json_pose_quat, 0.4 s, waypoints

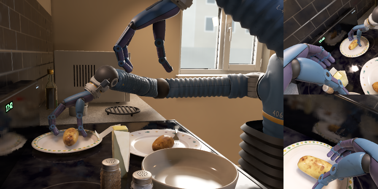R 992 75 30, 13 39 -91, 99 -9 11, 78, tips 16 -6 142, 23 87 142, 6 87 142, -10 88 138. L 793 332 263, -7 -25 -97, -96 27 0, 77, tips 15 4 142, 23 -87 143, 6 -87 142, -10 -88 137. Camera 936 889 287, -22 -96 -16, -98 22 2
{"right": {"position": [0.992, 0.075, 0.030], "rotation": [0.101, -0.713, -0.669, -0.187], "gripper": 0.078, "thumb": [0.016, -0.006, 0.142], "index": [0.023, 0.087, 0.142], "middle": [0.006, 0.087, 0.142], "ring": [-0.010, 0.088, 0.138]}, "left": {"position": [0.793, 0.332, 0.263], "rotation": [0.104, 0.600, -0.789, 0.081], "gripper": 0.077, "thumb": [0.015, 0.004, 0.142], "index": [0.023, -0.087, 0.143], "middle": [0.006, -0.087, 0.142], "ring": [-0.010, -0.088, 0.137]}}

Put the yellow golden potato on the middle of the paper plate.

{"right": {"position": [0.970, 0.061, 0.093], "gripper": 0.077, "thumb": [0.015, -0.005, 0.142], "index": [0.023, 0.088, 0.142], "middle": [0.006, 0.088, 0.142]}, "left": {"index": [0.024, -0.087, 0.143], "middle": [0.006, -0.088, 0.142]}}
